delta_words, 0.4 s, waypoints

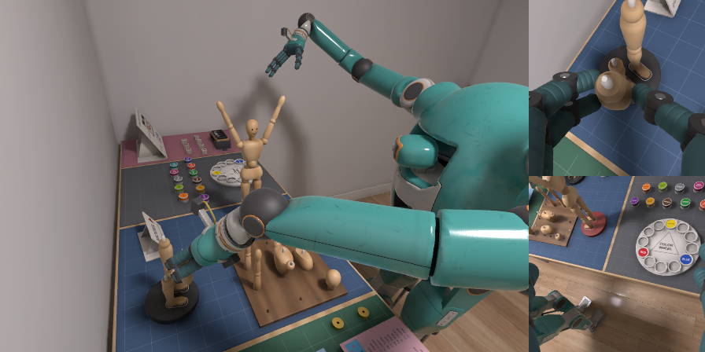R 78 166 1129, -40 67 -63, -65 28 71, 126, tips 0 -75 146, 12 74 147, -12 74 147. L -131 411 379, -60 74 29, 59 17 79, 23, tips 0 20 146, 12 -20 147, -12 -20 147. Base. Camera 584, 2 49 87, 100 -4 0

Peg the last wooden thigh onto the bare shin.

R right 0 L left 3 up 1 tipaway 0 close 15t500497500i500502499m500501499 B500500500
